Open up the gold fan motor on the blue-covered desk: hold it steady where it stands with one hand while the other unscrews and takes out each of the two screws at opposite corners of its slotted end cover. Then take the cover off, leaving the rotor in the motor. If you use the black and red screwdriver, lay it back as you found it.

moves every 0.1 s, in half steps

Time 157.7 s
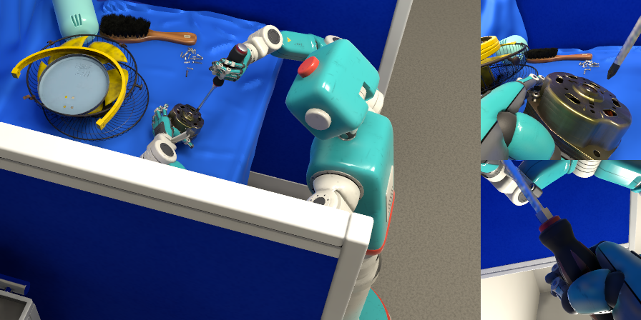C554 R499808538411461474521515404000t510533577i514531580m503525576r492531578l481532570e570839578 L481850532555565553556519419063t509525570i514412570m502412571r492412569l480417555e509845464

R534520508 Lt500497503
R525518506 Lt501500500i500505504m500505504r500506504
R517516505502498500500 Li500504503m500506504r500506504l501504504
R513514504 Li500504503m500505504r500506504l501504504
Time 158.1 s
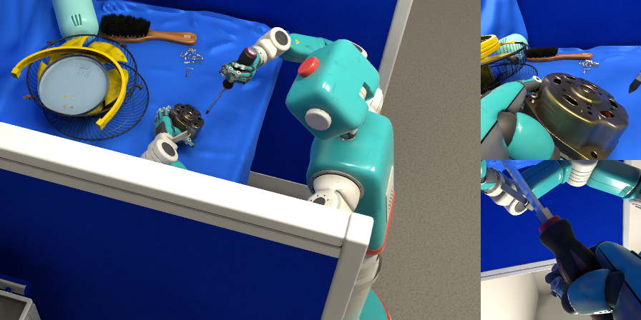C554 R503811540412462473522516404000t510533577i514531580m503525576r492531578l481532570e577842577 L481850532555565553556518419063t509524570i514418575m503418576r492419574l481421559e509845463

R508508501500500500500 Li500505504m500506504r500506503l501504504
Li500505503m500506503r500506503l500504504
Li500501500m500506503r500505503l500504503
L504498497t501498501i500504502m500501500r500505503l500506505
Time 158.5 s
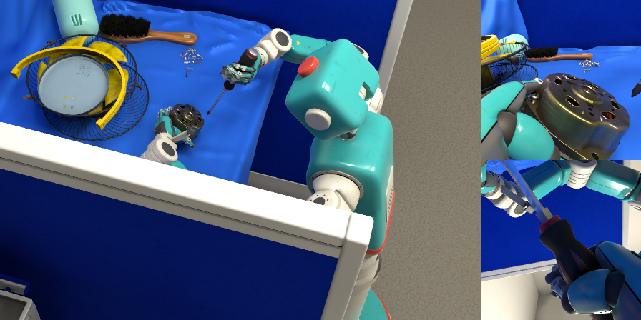C554 R504812540412461473522516404000t510533577i514531580m503525576r492531578l481532570e578843577 L481850532555565553556518419063t509525570i514422577m503423580r492426578l481426564e509845463

Lt500494504i500505502m500502500
Lt500493505i500506503r500502500
Li500506503m500503501r500502501
Lt501496503
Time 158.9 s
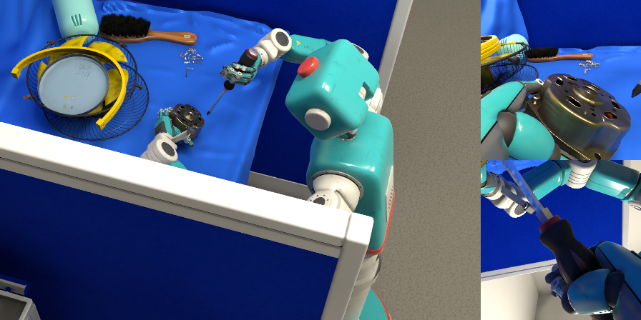C554 R504812540412461473522516404000t510533577i514531580m503525576r492531578l481532570e578843577 L481850532555565553556518419063t509522572i513424578m503424579r492427579l482431567e509845463

Lm500503501r500502501
Lr500503501
Lt500497502r500503501
hold
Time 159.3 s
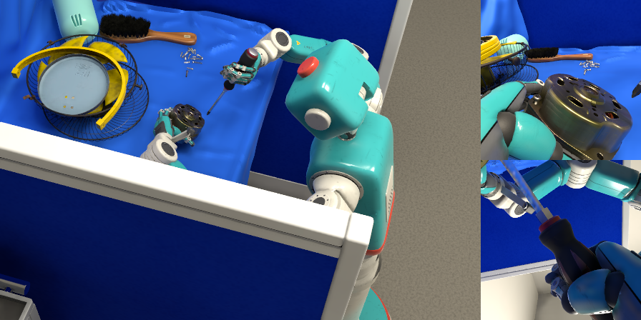C554 R504812540412461473522516404000t510533577i514531580m503525576r492531578l481532570e578843577 L481850532555565553556518419063t510522573i513424579m503424580r492428580l482431567e509845463

hold
Lr500503501
Lt500499500
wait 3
Lr500502500
hold
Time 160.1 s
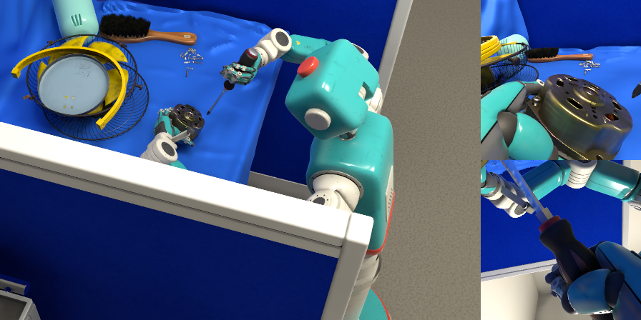C554 R504812540412461473522516404000t510533577i514531580m503525576r492531578l481532570e578843577 L481850532554565553556518419063t509522572i513425579m503425580r492429580l482431567e509845463

hold
Li501504501r500501500
hold
hold
R497508509492504499500
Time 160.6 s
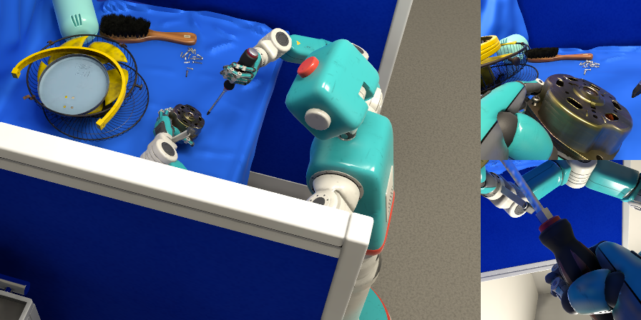C554 R504813540412461474522515404000t510533577i514531580m503525576r492531578l481532570e578843577 L481850532554565553556518419063t510522572i514425579m503425580r492428579l482431567e509845463

R493516517484508499500
R490518512486510498500 Li500504502m500503501
R492516501491510497500
R493514497
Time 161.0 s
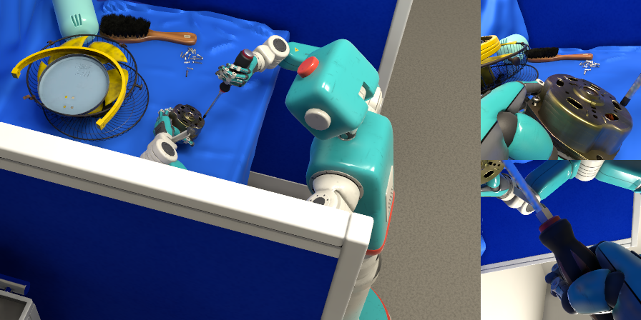C554 R501817543410461484515506401000t510533577i514531580m503525576r492531578l481532570e579847574 L481850532554565553556518419063t510522572i514425579m503425580r492429579l482431567e509845463

R497512496498504498500
R499506496
hold
hold
Li500503501
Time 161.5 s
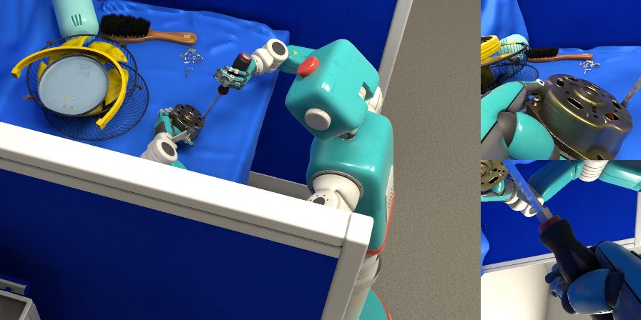C554 R501818542409461485514505401000t510533577i514531580m503525576r492531578l481532570e578848574 L481850532554565553556518419063t509522572i514425579m503425580r492429579l482431567e509845463

hold
Lt500499501
Lr500502501
hold
Ll500501500
Lr500503501
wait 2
R502500498 Lt500498501i501504502m500503501
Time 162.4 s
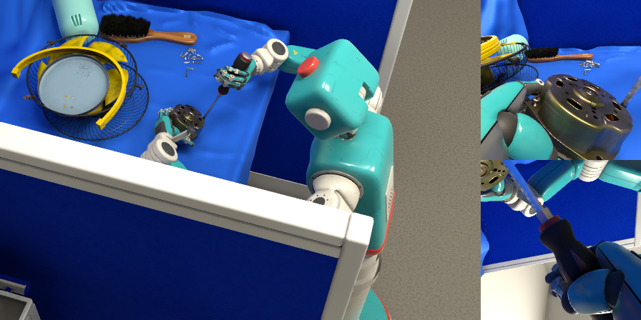C554 R501818543409461485514505401000t510533577i514531580m503525576r492531578l481532570e578848574 L481850532554565553556518419063t509522572i513426579m503425580r492429580l482432567e509845463

R500502498 Ll500500501
R500502498
R501504496
R501502496
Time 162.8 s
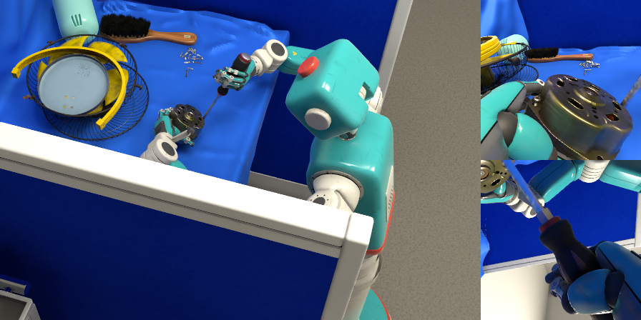C554 R500819542409461485514505401000t510533577i514531579m503525576r492531578l481532570e578848574 L481850532554565553556518419063t509522572i514425579m502425580r492429580l482432568e509845463

Li500504502
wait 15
Li499504501
hold
Li500504501
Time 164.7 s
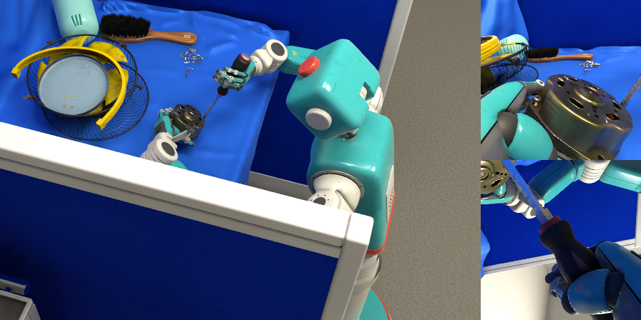C554 R500819542409461485514505401000t510533577i514531579m503525576r492531578l481532570e578848574 L481850532554565553556518419063t509522572i513426579m502425580r492429580l482432568e509845463

hold
R502502498500498502500
R501502496502494502500i499482487l501498499
R501500496507490503500
R503500493509486505500
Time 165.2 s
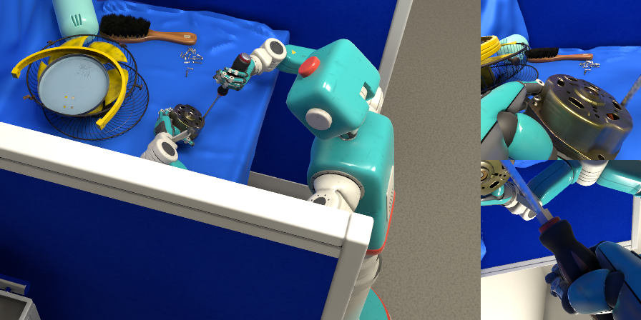C554 R500819542410461480518508402000t509533577i514531580m503525576r492531578l482531570e577848574 L481850532554565553556518419063t509522572i513426579m502425580r492429580l482432568e509845463

R503500493509482505500
R503502491509480505500 Lm500504501
R503502493507484505500
hold
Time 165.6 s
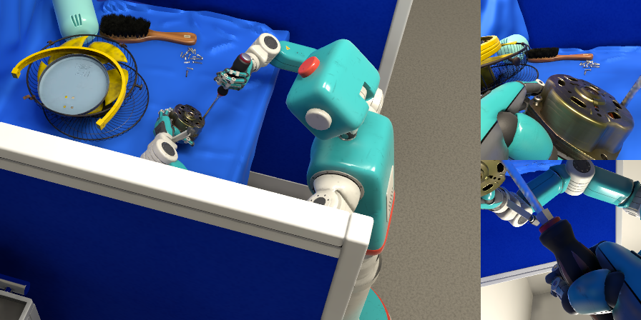C554 R501819541414460468529514405000t509533577i514531579m503525576r492531578l482531570e574848574 L481850532554565553556518420063t510522572i513426579m502426580r492430580l482432568e509845463

R501500496502496502500 Lm501503501r500504501
hold
Rl499499500 Lr500503501
R501502496500496502500
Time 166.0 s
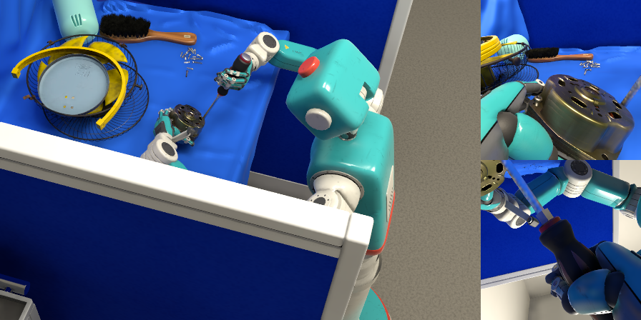C554 R501819541415461465531515406000t509533577i514531579m503525576r492531578l482531570e573847574 L481850532554565553557518420063t510522572i513426579m503426580r492430580l482432568e509845463

R503502495505490503500 Lt499498501i501502501
R503502493507484505500
R505502493509480505500 Lt498498501
R505502491511478506500 Lm500503501r501502500
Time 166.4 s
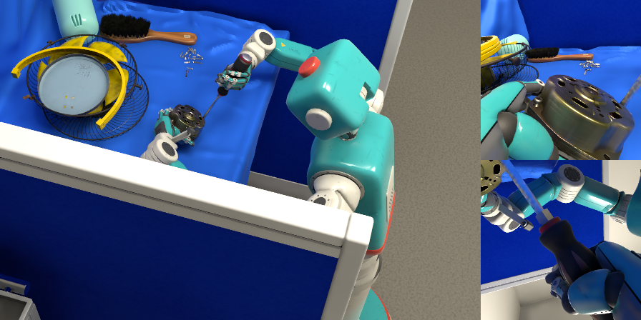C554 R501819540419461456539520410000t509533577i514531579m503525576r492531578l481532570e571847574 L481850532554565553557518420063t510522572i513426579m503426580r492431580l482432568e509845463

R505502491512476508500 Li502503502r501501500
R505502493509480507500
R503502495505488503500 Lr500501501
Li501505502r500501500
